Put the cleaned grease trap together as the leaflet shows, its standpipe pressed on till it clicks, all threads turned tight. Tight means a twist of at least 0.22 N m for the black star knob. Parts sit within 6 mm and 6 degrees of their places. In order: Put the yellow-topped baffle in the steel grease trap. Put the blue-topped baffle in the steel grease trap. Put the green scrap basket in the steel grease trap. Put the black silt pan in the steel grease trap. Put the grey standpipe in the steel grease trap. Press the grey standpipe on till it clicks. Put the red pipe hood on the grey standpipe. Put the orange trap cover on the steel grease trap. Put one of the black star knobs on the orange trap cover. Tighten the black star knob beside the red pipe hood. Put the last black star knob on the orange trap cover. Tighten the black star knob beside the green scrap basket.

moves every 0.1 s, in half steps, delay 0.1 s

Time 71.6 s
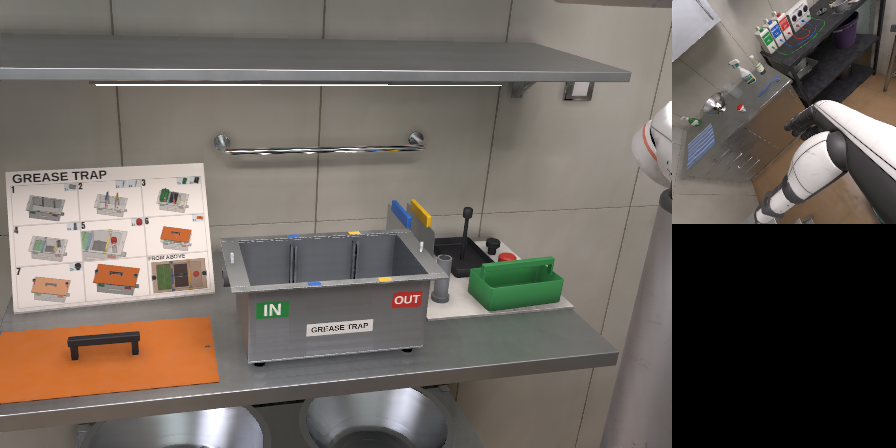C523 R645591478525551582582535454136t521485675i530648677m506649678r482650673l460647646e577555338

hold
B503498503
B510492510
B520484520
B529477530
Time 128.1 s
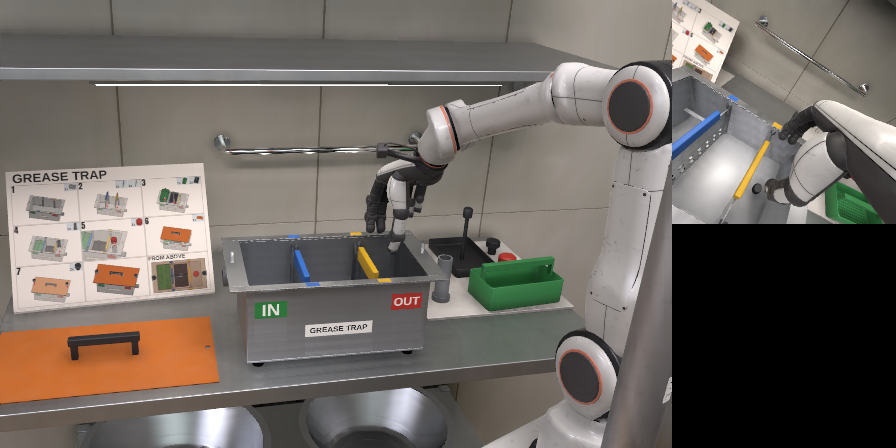C523 R537638569485599495474501597073t521523676i534615678m509619678r486557594l470555584e597542451

R610504540497498512500t500507500i500488500m500488500
R613506544497498515500t500508500i500488500m500488500
R615508548497498515500t500508500i500487500m500488500
R616510553496498514500t500508500i500488500m500488500
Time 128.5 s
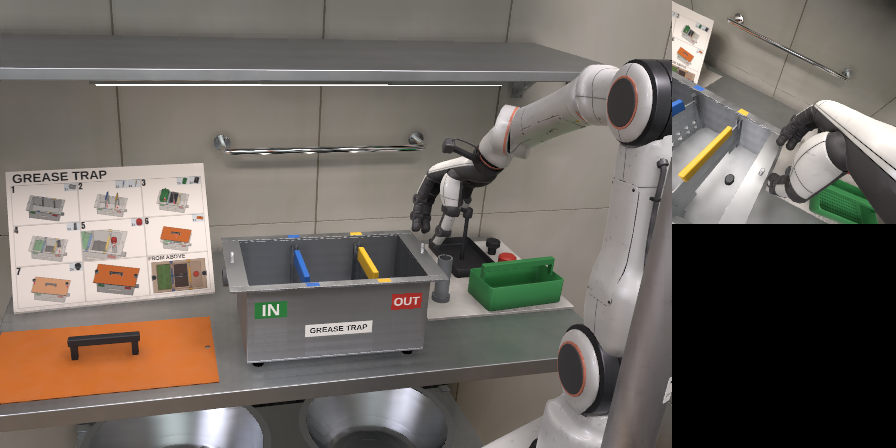C523 R558639577475597493473500596052t521531676i534602678m509606678r486557594l470555584e598542454

R613510554496498514500t500509500i500494500m500488500
R616512556496498514500t500499500m500499500
R613512554497498512500t501506499i499495499m500497499r500501498l501501498
R612514556497498512500t500501500i500499500m500498500r499500500l501500500
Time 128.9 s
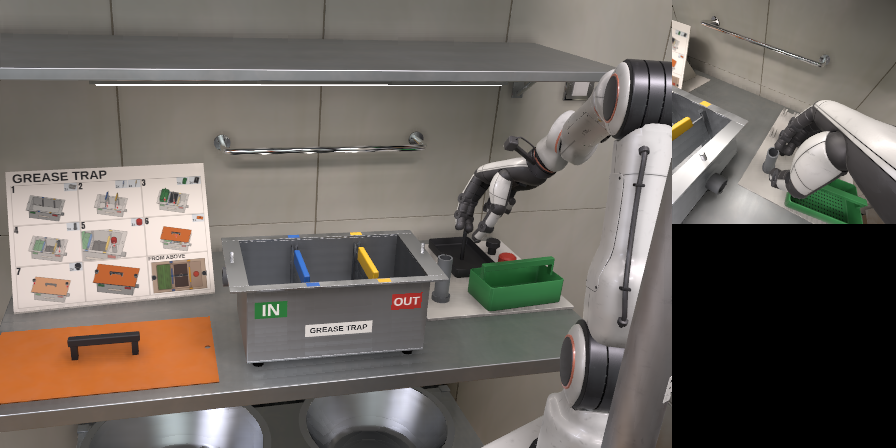C523 R585641591463592489471500596036t521537676i534593678m509596678r486557594l470555584e604546473

R610516554497498512500t500504499i500498499m500497499
R612520556495498511500t500498500i500502500m500500501r500500501l500500501
R603526552496500509500t500501500i500499500m500499500
R590532546496500509500t501509498i499496499m500495499r500501497l500501498
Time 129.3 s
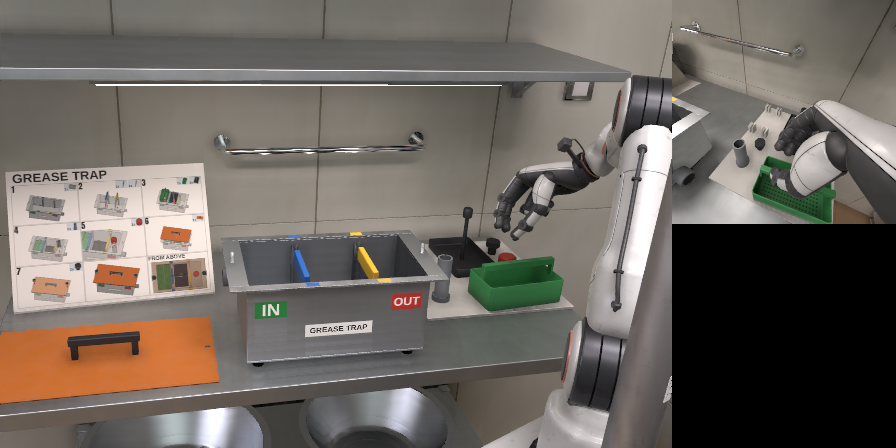C523 R606645601456589485469500595032t521539676i533591678m509594678r486557594l470555584e613553487

R561540531498500506500t502518496i499491498m499491497r500500496l501500496
R529546514501500503500t500499501i500502500m500500501r500500501l500500501
R505532503m500503501
R498512499r500500503
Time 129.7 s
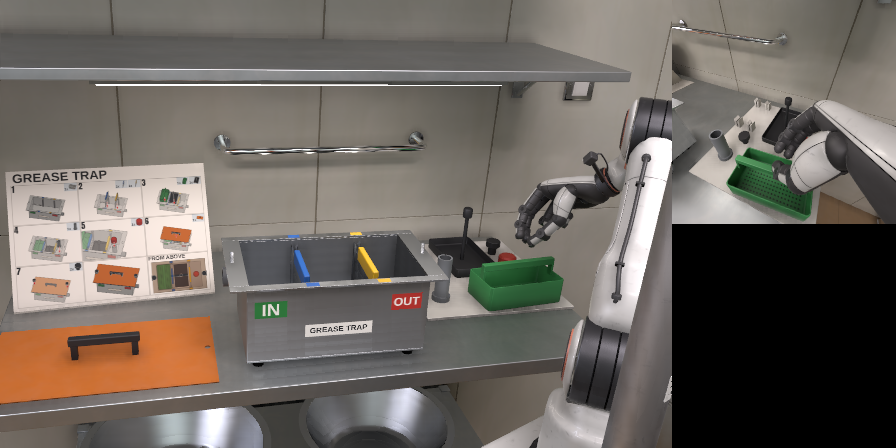C523 R617654607452586483468500595019t522548675i533588677m509589677r486557592l470556583e622563499

Rm500502500
hold
hold
hold
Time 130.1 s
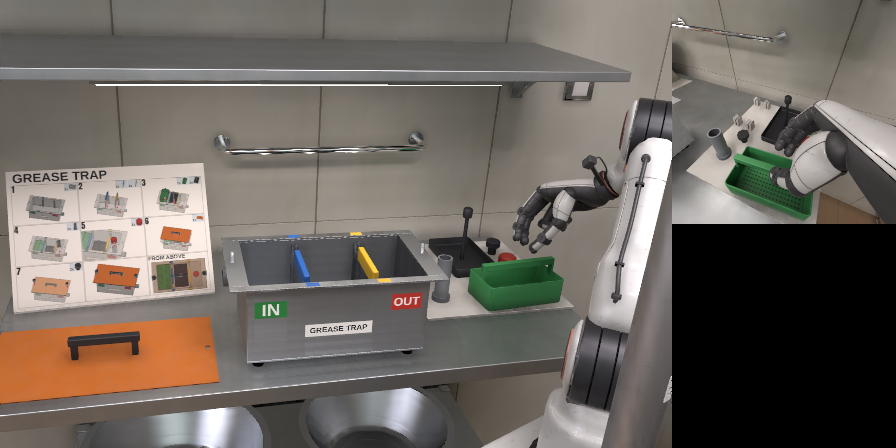C523 R617654607452586484469500595030t522541677i533592678m509592678r486557594l469556585e623563499

hold
R495498497
hold
hold
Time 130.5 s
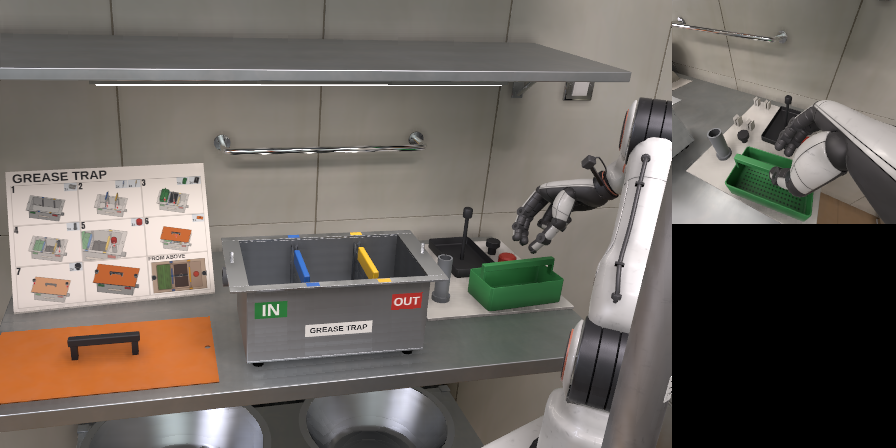C523 R616654607452586484469500595030t522541677i533592678m509592678r486557594l469556585e622563499

hold
R494516494
R488534492499500502500
R487540491
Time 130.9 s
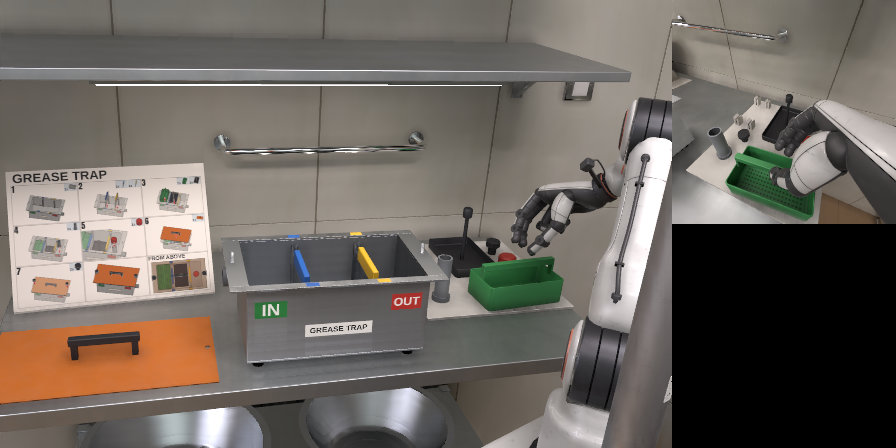C523 R615657606452586484469500595030t522541677i533592678m509592678r486557594l469556585e622563499

R490534493t500504500i500499500m500498500
R492530494t500505500i500497500m500496500
R492524494m500496500
R493518496i500497500m500497500
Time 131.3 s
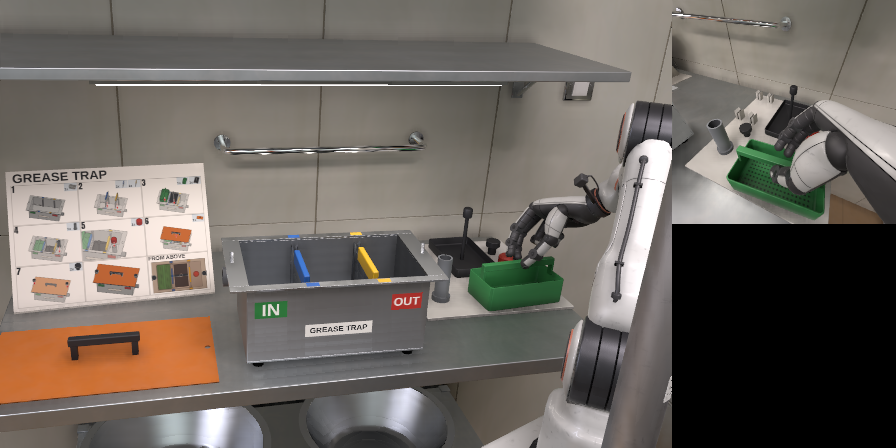C523 R613665605451586483469501595023t522545677i533589678m509589678r486557594l469556585e622565502

R495514497t500503499i500501500m500499500r500500499l501500499
R498508496t500508498i500498500m500497499r500500497l501500497
Rt500504500i500497500m500496500r500500499l501500500
R499498497r500500501l500500501
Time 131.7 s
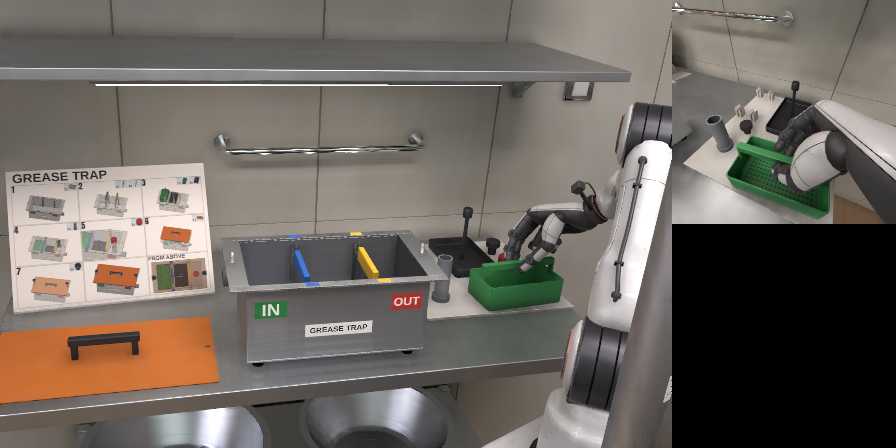C523 R613668605451586483469501595015t522551676i533588678m509586677r486557592l470556583e623565502

Rt500495501i500497501m500496501
Ri500497500m500496500
Ri500496500m500495500
Ri500494500m500495500
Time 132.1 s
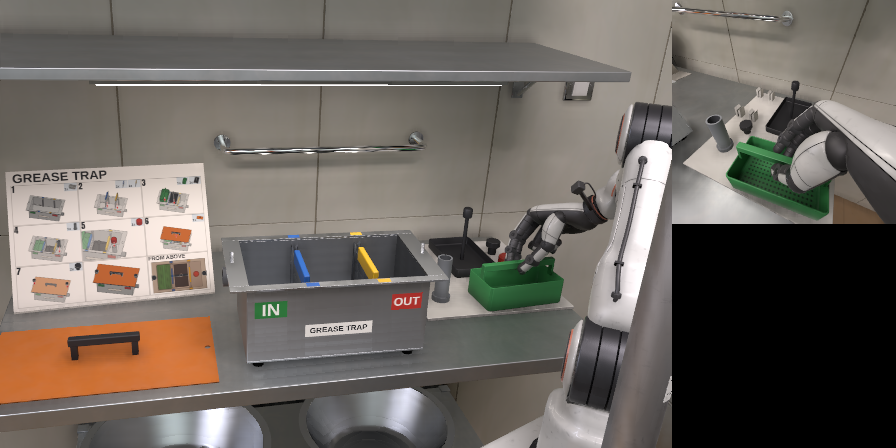C523 R613668605452586484469500595015t522546677i533584678m509582678r486557594l470556585e623565502

Rm500495500
Ri500495500m500499500
Ri500494500
Ri500494500
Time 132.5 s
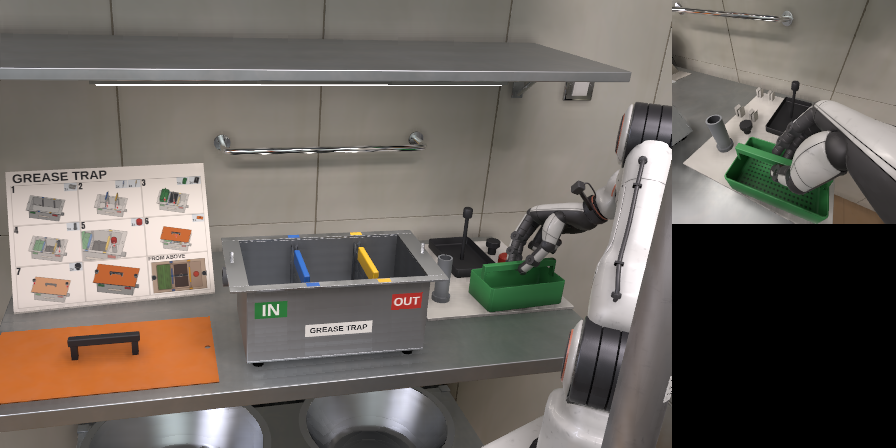C523 R613668605452586484469500595012t522545677i534578679m509579678r486557594l470556585e623565502

Rt500509498i499497498m500495498r500500498l500500499
Rt501517496i498495497m500492497r500500496l501500496
Rt502522494i498493496m499490496r500500496
Rr500500496l501501496
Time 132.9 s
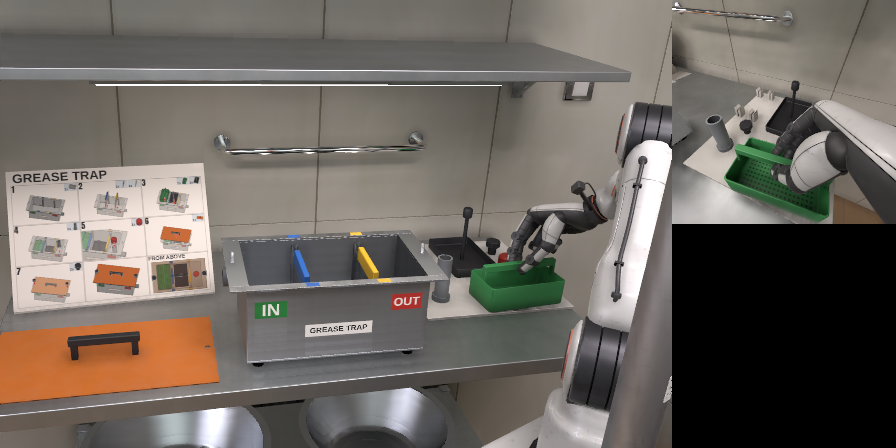C523 R613668605452586484469501595009t522547677i533577678m509577678r486557591l470556582e623565502

Ri498490497m499490496r500500496l501501496
Rr500500496
Rr500501496l500501497
Ri498491496r500501496l500501497
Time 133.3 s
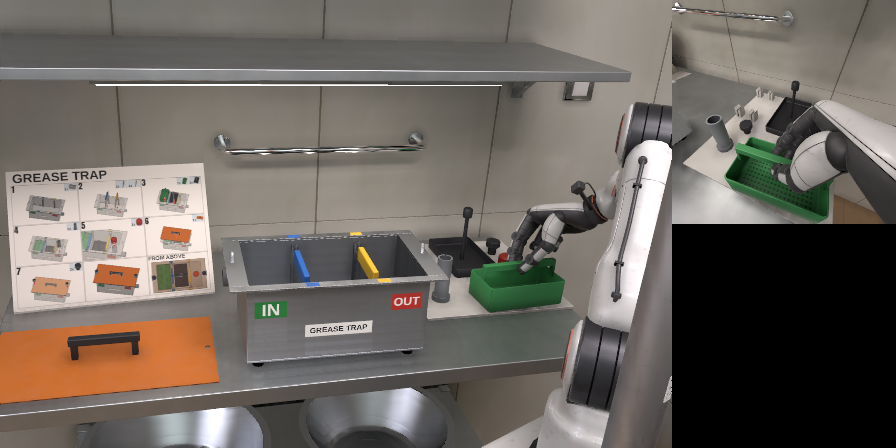C523 R613667605452586484469500595009t522547677i533577678m509577678r486557586l470557578e623565502

R498494499
R498480499r499501496l500501497
R497458498
R490432493500504500500
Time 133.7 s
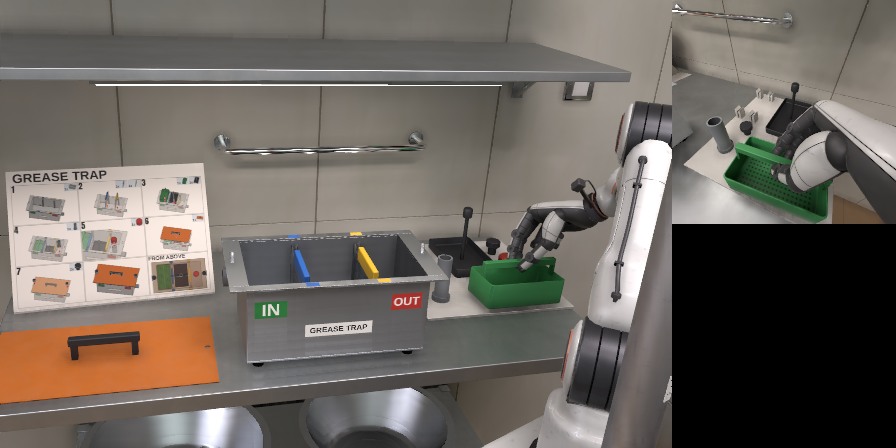C523 R612665605452586484469500595009t522547677i533577678m509577678r486558582l469558574e622565502

R479414488500510500500r500502498l500501498
R460396481500520500500
R444390472500528500500
R433392467501532498500
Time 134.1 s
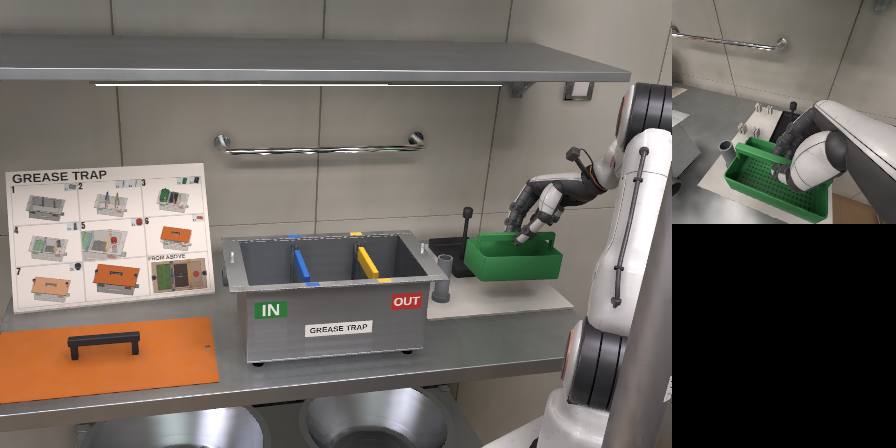C523 R606646603450586489480500598009t522547677i533577678m509577678r486560580l469559572e617556492

R427402466500536500500
R422416465500536500500
R424430466500536500500
R430442468498534499500
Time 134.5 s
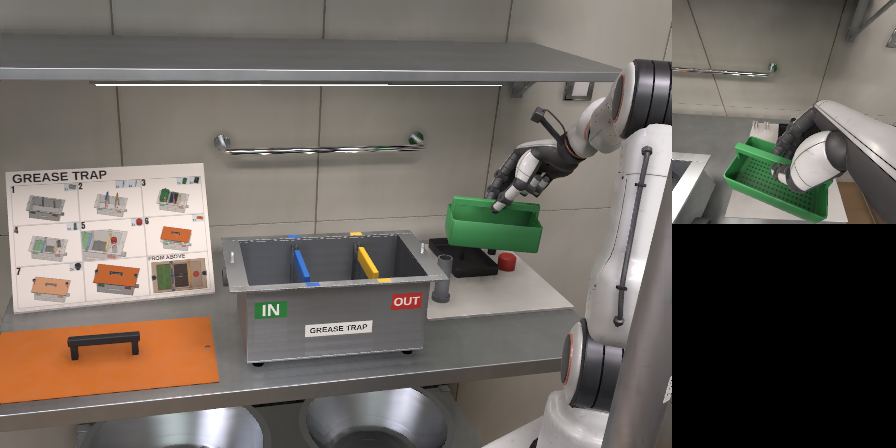C523 R591627597449586503506500600009t522547677i533577678m509577678r486560580l469559572e604544468

R436456469498528499500
R443472474500524500500
R448480477499522502500
R446478476499522502500
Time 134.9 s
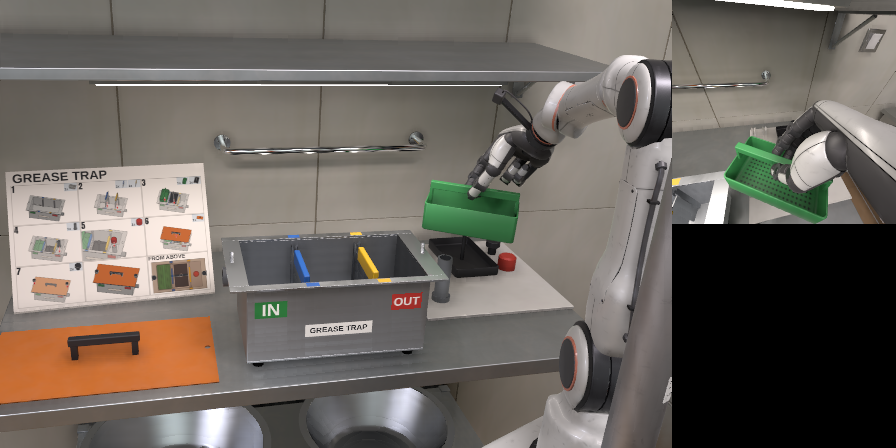C523 R578619592452586514528500596009t522547677i533577678m509577678r486560580l469559572e599542450

R447482474499522502500
R449488476499520502500
R446490476500520500500
R448490477500520500500
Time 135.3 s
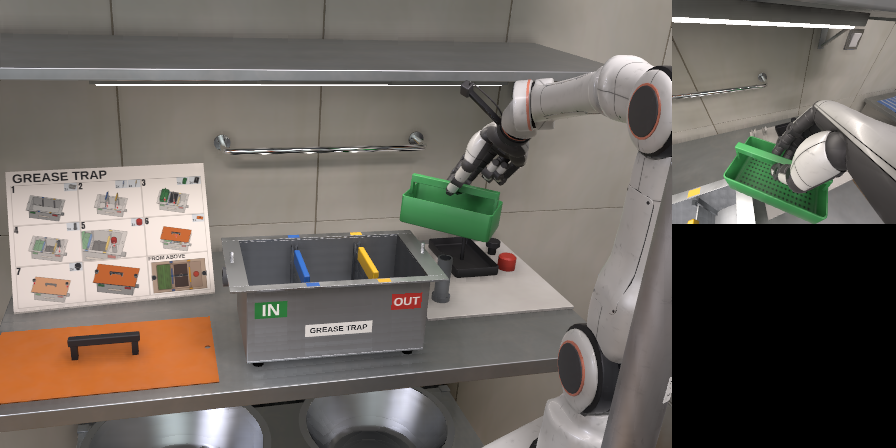C523 R565616586455586522545500590009t522547677i533577678m509577678r486560580l469559572e600542440

R446492476497520501500
R441492473497522501500
R432492469500526500500
R430492468500526500500
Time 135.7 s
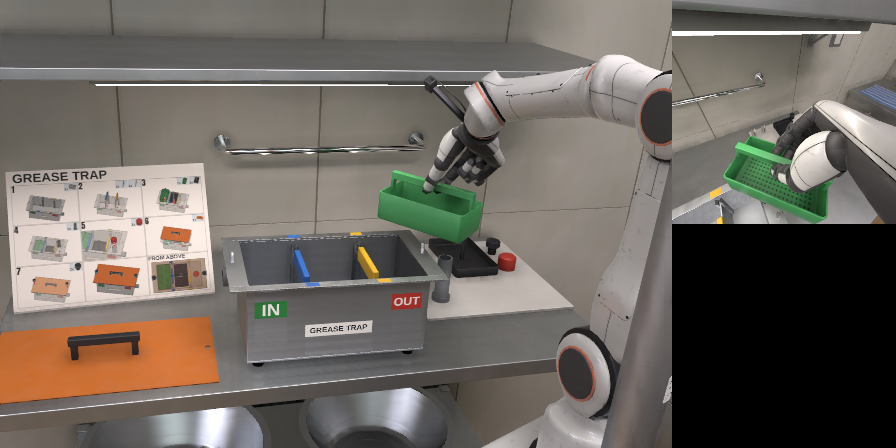C523 R554614582459587528557500582009t522547677i533577678m509577678r486560580l469559572e602542439

R421496464499528502500
R406500457499534502500
R394502451497538501500
R380506446497538501500
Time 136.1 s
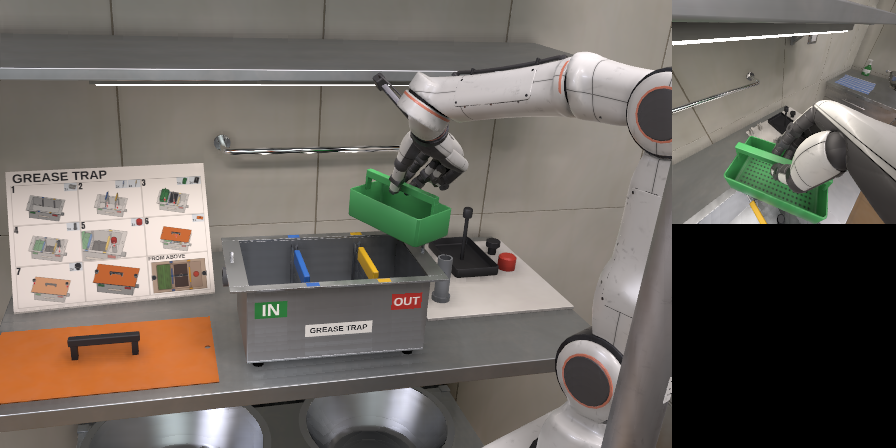C523 R536613574467586539575499566009t522547677i533577678m509576678r486560580l469559572e601542444

R376510444497538501500
R378512445497536501500
R378514445497532501500
R375516446497530501500
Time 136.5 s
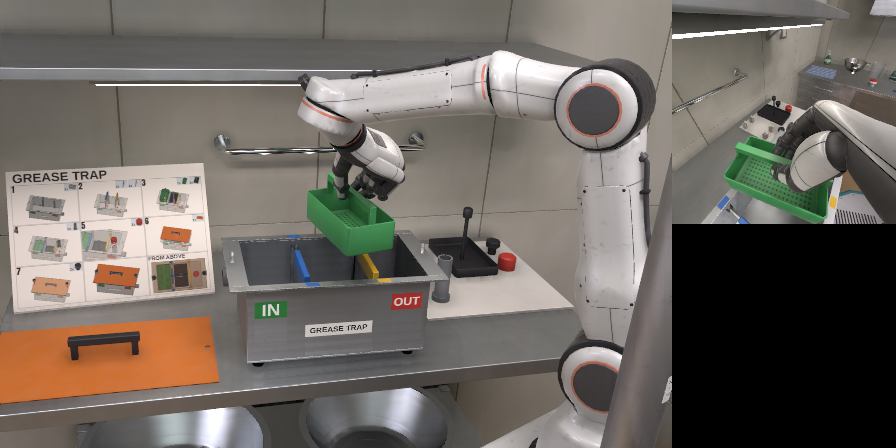C523 R510615562480586547591499542009t522547677i533577678m509576678r486560580l469559572e584544457

R379518451496526502500t501520494i499492497m499490495r499501499
R388520459498520503500
R405522470499514502500
R427520483
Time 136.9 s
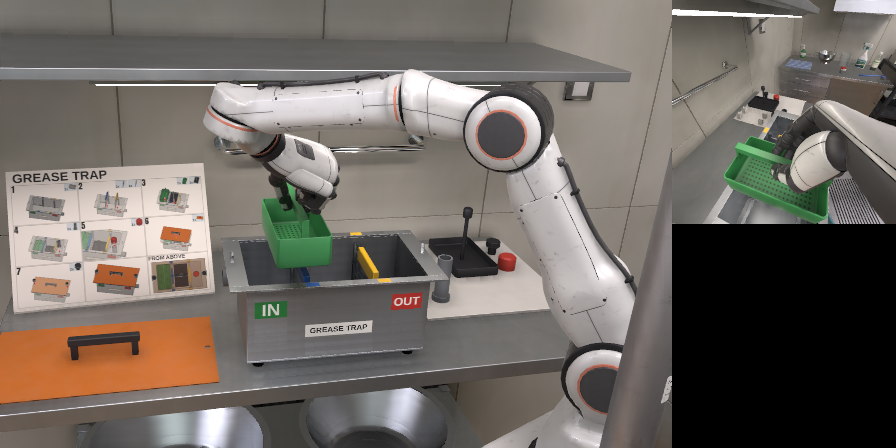C523 R483619552490586550597498523009t522547677i534577678m508576678r485561579l469560572e553557467

R452516492496502502500
R482508498
R498502499
hold
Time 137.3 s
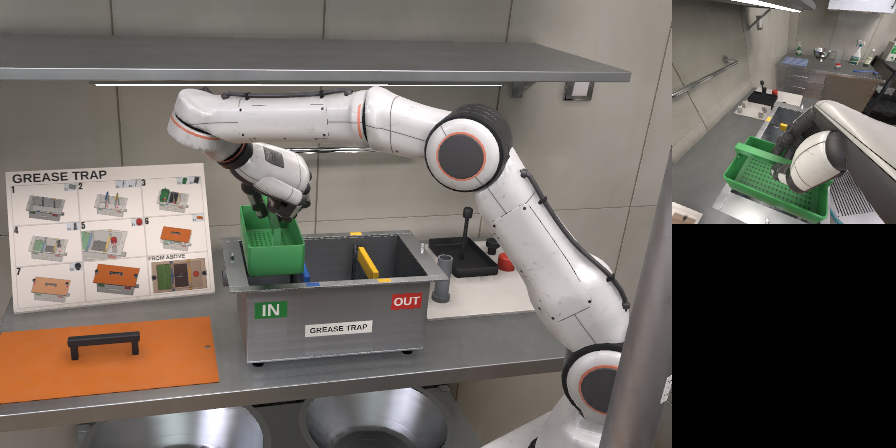C523 R476621551490587549598499522009t521547677i534577678m508576678r485561579l469560572e547562468

R503498499499498502500
hold
hold
hold
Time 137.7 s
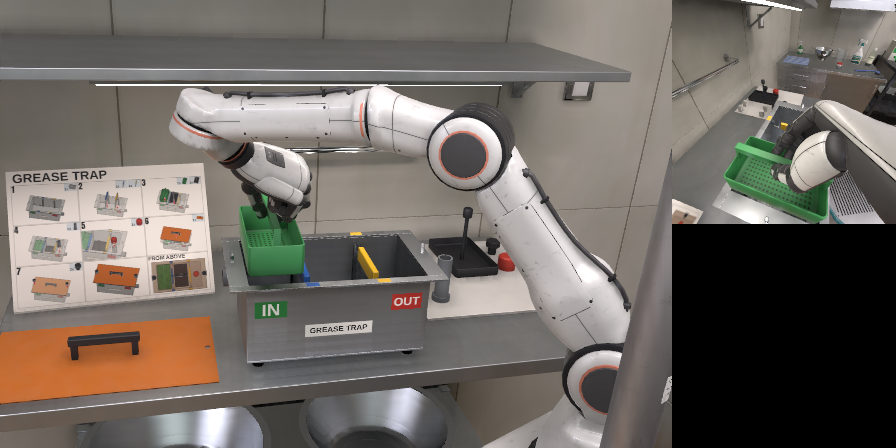C523 R476621551489587549597499523009t521547677i534577678m508576678r485561579l469560572e547562468

hold
R506498502
R508496503
hold
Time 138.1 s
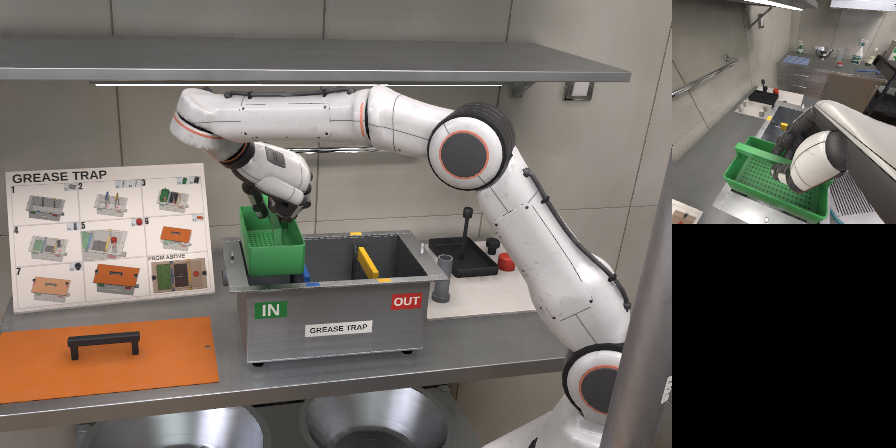C523 R476621551489587549597499523009t521547677i534577678m508576678r485561579l469560572e547562468

R506496499
hold
hold
R503498499
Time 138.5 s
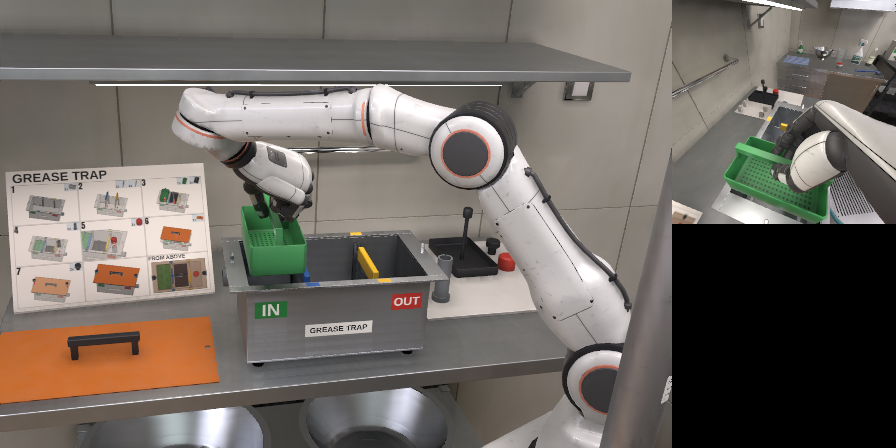C523 R477621551489587549597500523009t521547677i534577678m508576678r485561579l469560572e548561468

R503504499
R504508498498500499500
R504508498497500498500
R506508499
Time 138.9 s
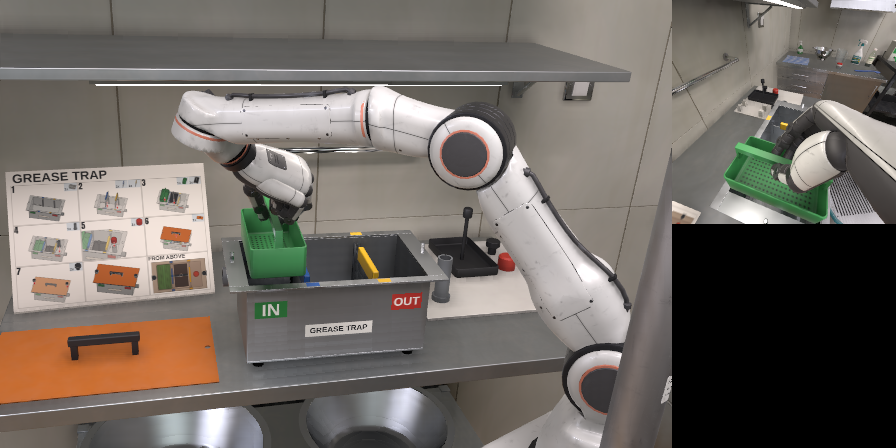C523 R477622551490587548597499523009t521547677i534577678m508576678r485561579l469560572e547562468

R504508501
R503510499
R503510499
R504510498
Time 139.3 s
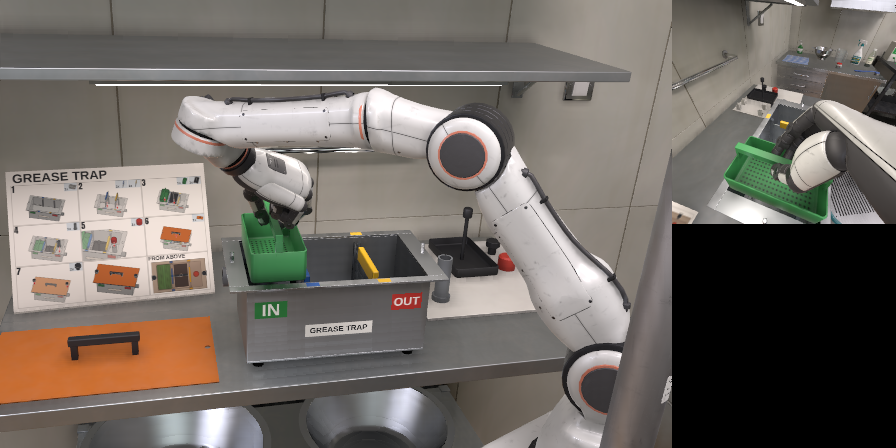C523 R477625551490588547597499522009t521547677i534577678m508576678r485561579l469560572e547562468

R504508498497500501500
R503508499
R504508501
R504508501
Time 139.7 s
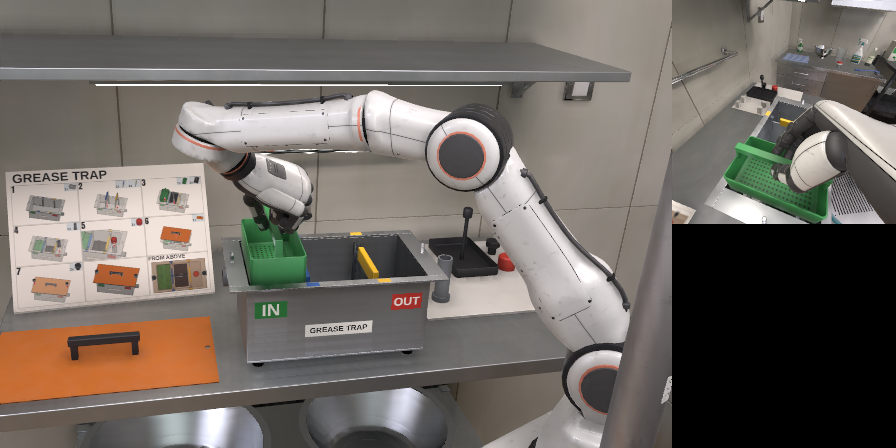C523 R477628551490588546597499522009t522547677i534577678m508576678r485561579l469560572e547562469

R503508499
R503506499
hold
hold
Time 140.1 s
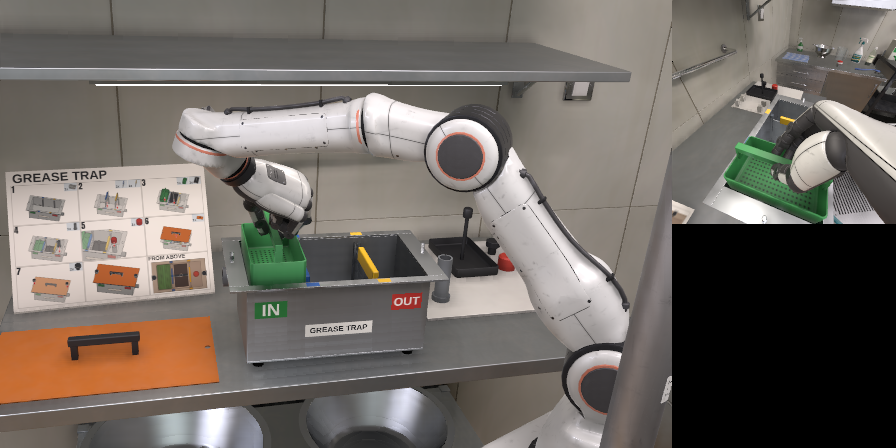C523 R477630551490588546597499522009t521547677i534577678m508576678r485561579l469560572e546563469

hold
R503510499501500498500
R503526499
R501544498501500498500
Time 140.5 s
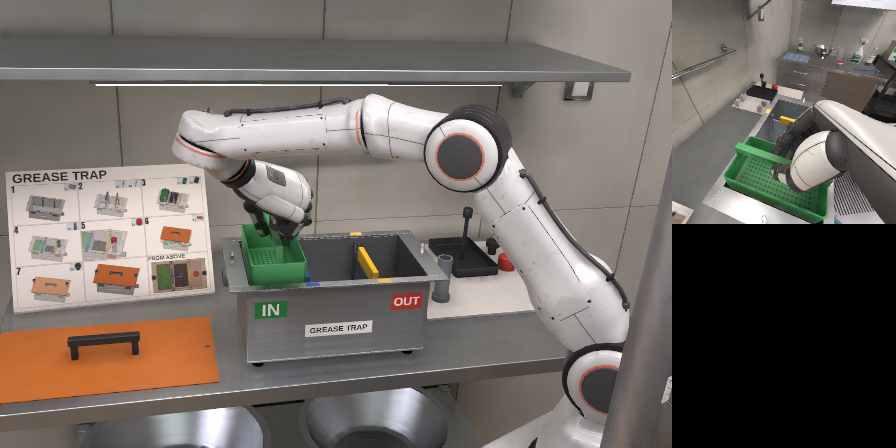C523 R477633551491588547597498522009t522547677i534577678m508576678r485561579l469560572e546563469

R501552498501498498500
R504562498
R504560498
R503546499
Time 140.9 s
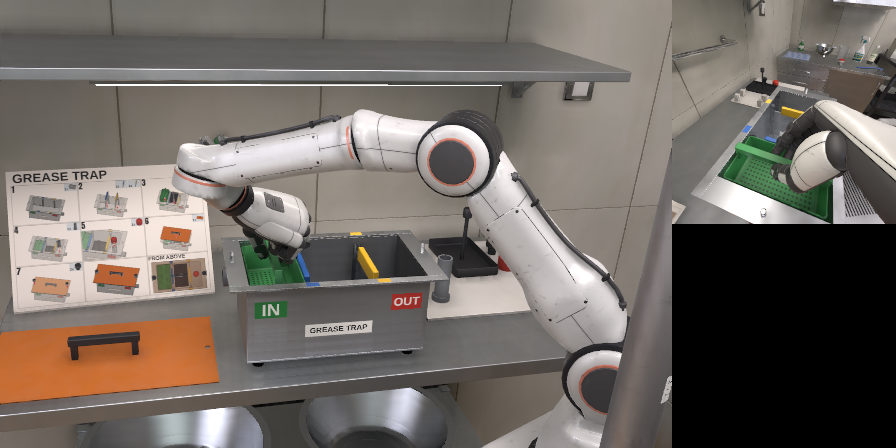C523 R477644551492588547597497523009t522547677i534577678m508576678r485561579l469560572e544565470

R503528499
R504518498
R504512498
R503506499
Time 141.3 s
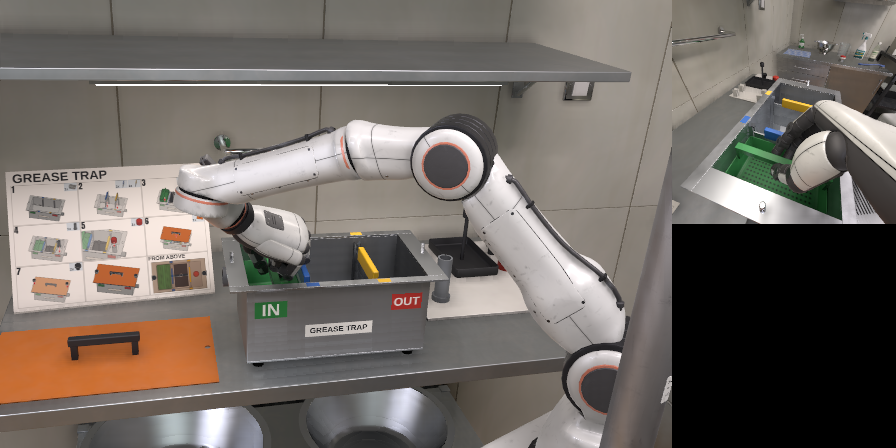C523 R477651551491588547597497523009t522547677i534577678m508577678r485561579l469560572e542566470

hold
hold
Rt501510497i499496498m500495497
R503498499t499500500i500499500m500499500
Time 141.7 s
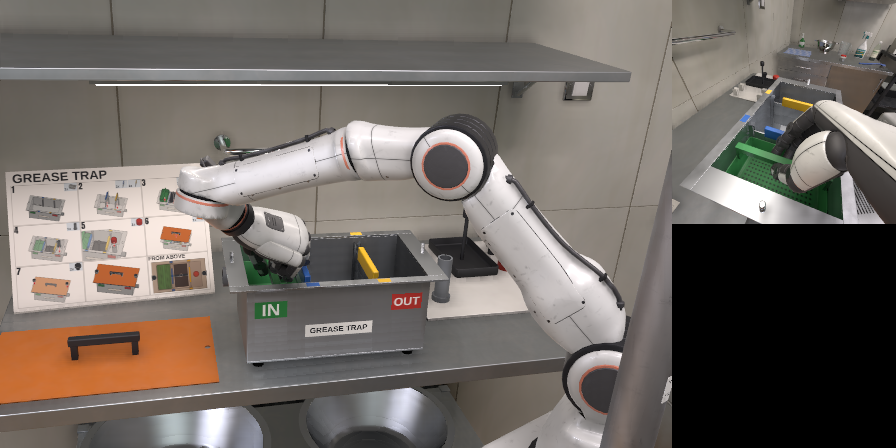C523 R477651551491588547597497523009t522547677i534577678m508577678r485561579l469560572e542566470

R503496499t500499500i500501500m500501500
Rt500498500i500501500m500502500
Rt500498500i500502500m500502500
Rt500498500i500503500m500503500
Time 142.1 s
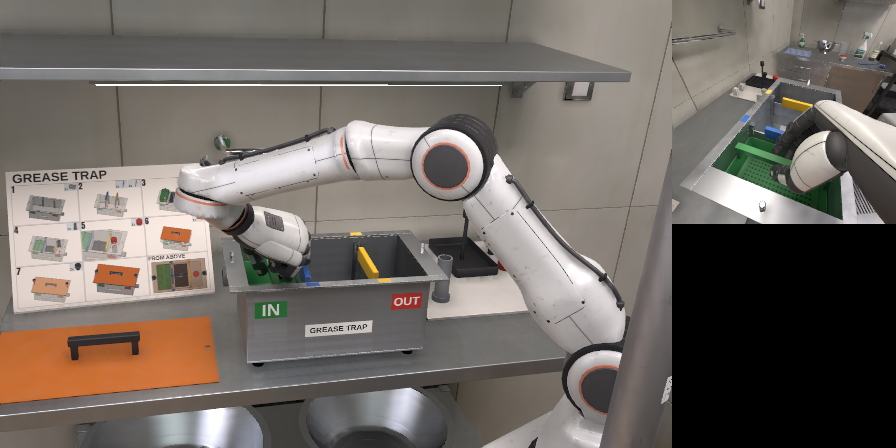C523 R477651551491588547597497523013t522544677i534579678m509579678r485561579l469560572e542566470

Rt500495500i500510500m500510500r500498505l501498505
Rt500497500i500509500m500510500l500498504
Rt500500499m500511500r500498510l501497508
R506496502t500503500m500511501r500499507l500499505
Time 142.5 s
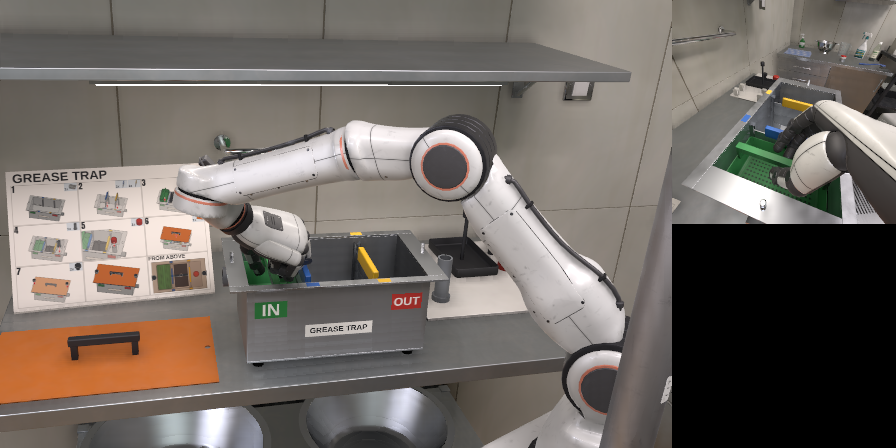C523 R476651551491588547597497523023t522541677i534588678m509582676r485559584l469558576e542566470

R507486500t500503500m501511502r500500505l501500505
R509472501t500499500i499503500m501515503r500500503l501500502
R511452502t500494500i499507500m501519502r500500503l501500502
R515436510m500517502l501500502
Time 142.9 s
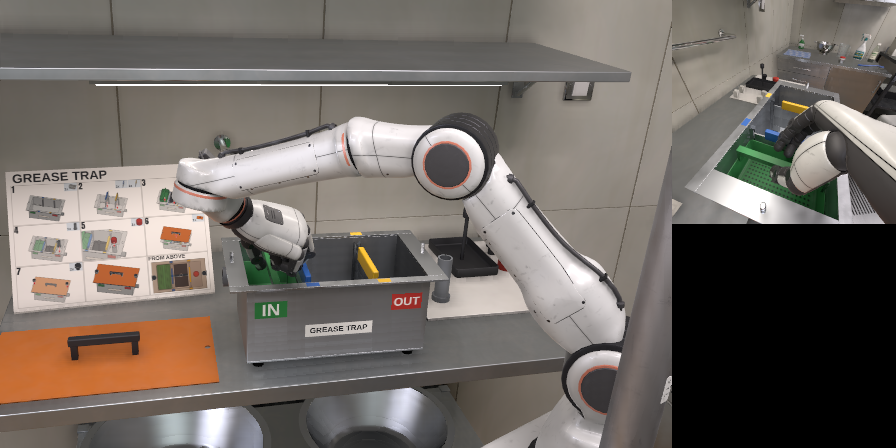C523 R477647551492588547597497523028t522543677i534590678m509594678r486558591l469557582e543566470

R542438535500500500500i500504500m500502500r500499502l500500502
R573454560m500494500r500499502
R592476578m500492500l501499501
R598490580501500498500l501499501
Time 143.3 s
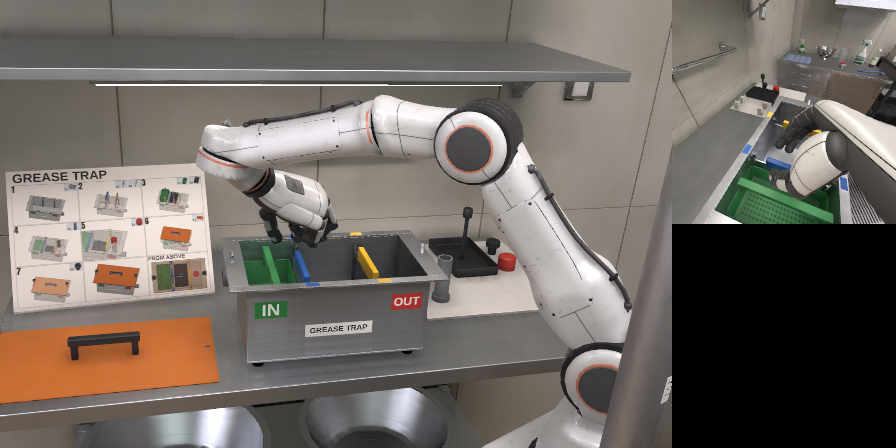C523 R490635563491588547597497523039t522537677i533596678m509598678r486557594l469556584e553559472

R598500580m500498500
R600504581
R601506582501500498500
R600506581502500497500
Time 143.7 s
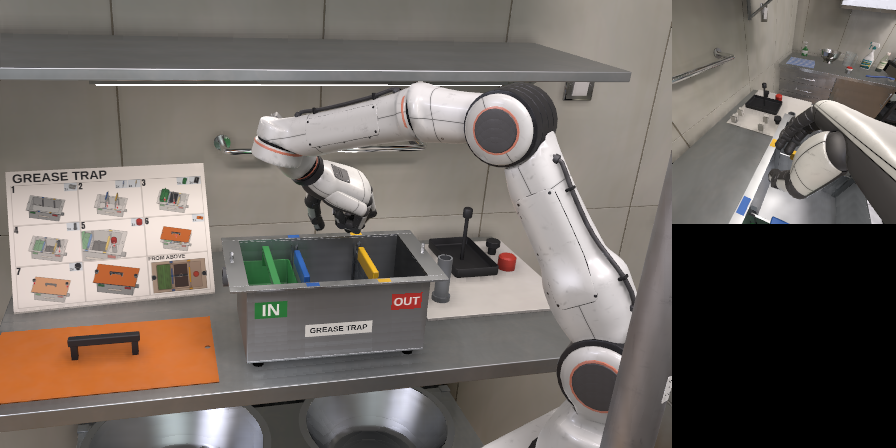C523 R508636578492588546597497524038t522537677i533596678m509596678r486557594l470555585e561556475

R600508581
R601510582502502497500
R600512581502500497500
R600514581503500495500
